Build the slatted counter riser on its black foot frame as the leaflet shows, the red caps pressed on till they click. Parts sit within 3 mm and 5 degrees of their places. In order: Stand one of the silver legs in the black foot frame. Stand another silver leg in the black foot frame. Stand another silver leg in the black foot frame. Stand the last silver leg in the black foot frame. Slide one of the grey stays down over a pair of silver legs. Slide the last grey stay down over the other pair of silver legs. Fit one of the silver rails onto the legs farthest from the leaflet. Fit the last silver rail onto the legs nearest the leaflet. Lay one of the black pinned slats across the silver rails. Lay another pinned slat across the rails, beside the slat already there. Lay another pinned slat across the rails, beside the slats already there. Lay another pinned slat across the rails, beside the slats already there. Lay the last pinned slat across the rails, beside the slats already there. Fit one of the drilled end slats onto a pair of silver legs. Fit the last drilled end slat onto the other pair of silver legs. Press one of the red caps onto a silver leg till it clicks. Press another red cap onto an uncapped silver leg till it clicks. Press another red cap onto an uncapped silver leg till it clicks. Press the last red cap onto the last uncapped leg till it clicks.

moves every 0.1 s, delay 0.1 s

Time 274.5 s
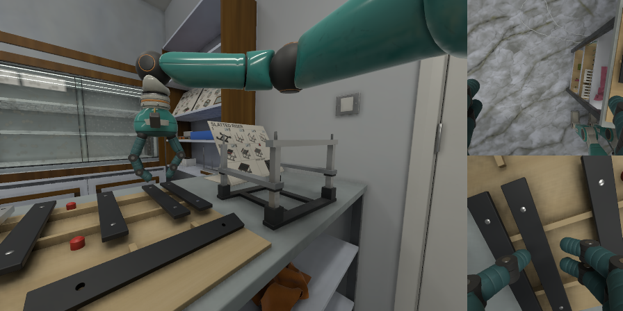C505 R455522346501600500410500457029t500477645i512523646m488523646e530463340 L345458216482597518571500571126t500575645i512426647m488426647e426419226 E454506

R499503500
hold
hold
hold
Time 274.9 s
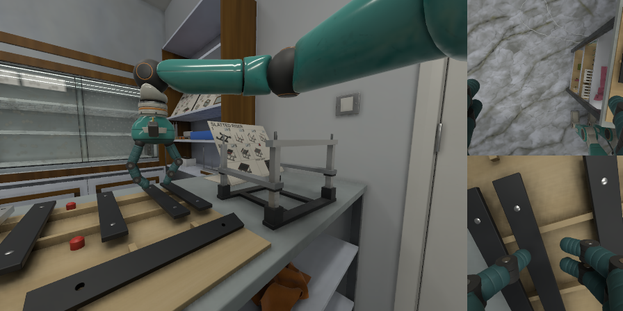C505 R454525346500600500411500455029t500477645i512523646m488523646e529465340 L345458216482597518571500571126t500575645i512426647m488426647e425419226 E454506

B501504505
B502511514
B503519524
B504525531
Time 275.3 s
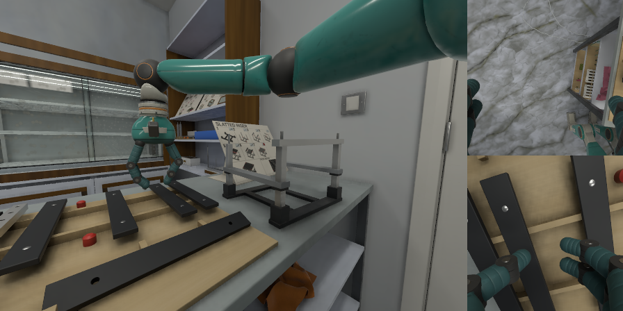C505 R454525346499600499411499455029t500477645i512523646m488523646e531465340 L346457216482597518571500571126t500575645i512426647m488426647e426419227 E454506

B505529537
B505532540
B505532540
B505530538
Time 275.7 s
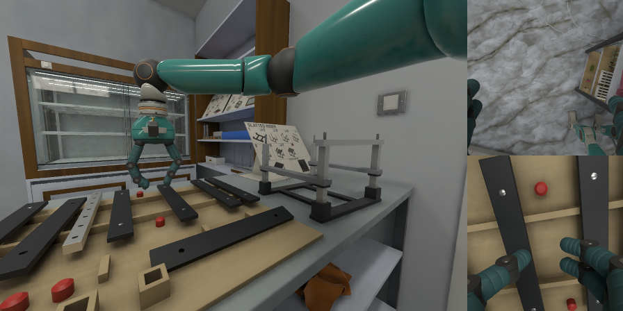C505 R454525345500600500411500455029t500477645i512523646m488523646e533465340 L345458216482597518571500571126t500575645i512426647m488426647e427419228 E454506

B504526533
B503520526
B502513518
B501506508
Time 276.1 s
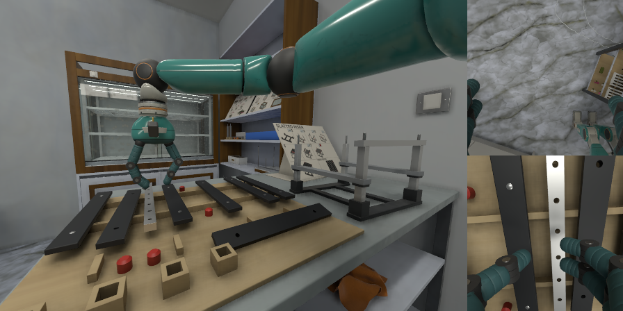C505 R454525346500600500411500455029t500477645i512523646m488523646e531465340 L345458216482597519571499570126t500575645i512426647m488426647e427419227 E454506

hold
hold
hold
hold
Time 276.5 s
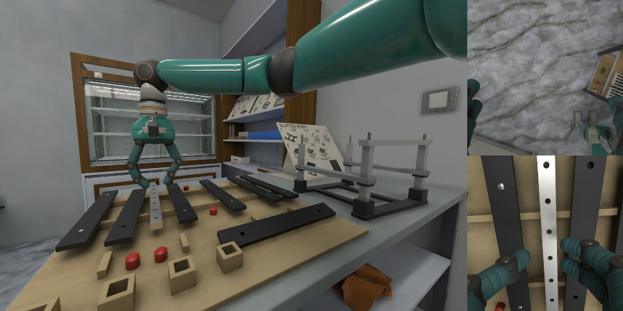C505 R454525346500600500411500455029t500477645i512523646m488523646e529465340 L346457216482597518571500570126t500575645i512426647m488426647e425419226 E454506

hold
hold
hold
R499510501
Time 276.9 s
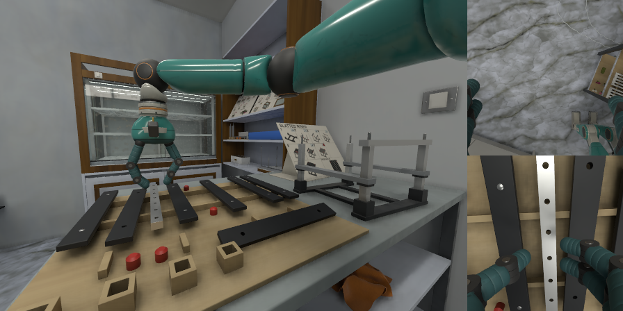C505 R454525346500600500411500455029t500477645i512523646m488523646e529465340 L345458216482597518571500571126t500575645i512426647m488426647e425419226 E454506

R498520502
R499525502
R500522502501500500500
R501517502
